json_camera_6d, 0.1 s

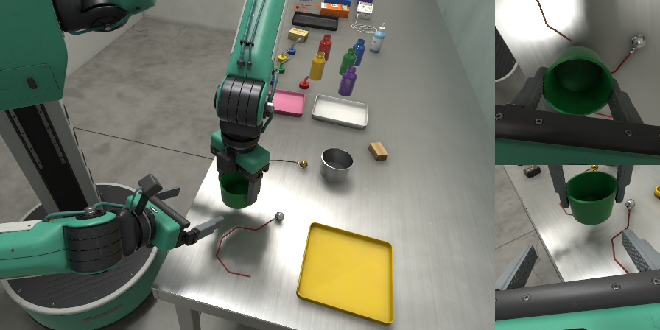R -103 81 652, 56 -14 82, 77 45 -45, 110. L -21 45 691, -6 71 70, 73 52 -46, 74. Camera 597, 6 -71 -71
{"right": {"position": [-0.103, 0.081, 0.652], "rotation": [0.302, -0.883, -0.359, 0.771, 0.448, -0.452], "gripper": 0.110}, "left": {"position": [-0.021, 0.045, 0.691], "rotation": [0.686, -0.483, 0.544, 0.725, 0.516, -0.456], "gripper": 0.074}}

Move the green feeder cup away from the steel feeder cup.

{"right": {"position": [-0.097, 0.084, 0.657], "rotation": [0.309, -0.861, -0.404, 0.747, 0.483, -0.457], "gripper": 0.110}, "left": {"position": [-0.047, 0.056, 0.697], "rotation": [0.686, -0.479, 0.548, 0.724, 0.519, -0.453], "gripper": 0.066}}
